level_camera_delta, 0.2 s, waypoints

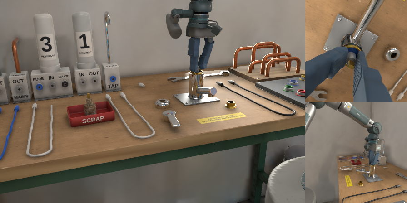R 135 246 972, -7 100 -3, -87 -7 -48, 16. Camera 360, -1 35 94, 100 3 0

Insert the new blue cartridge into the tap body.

R500504501498500500484
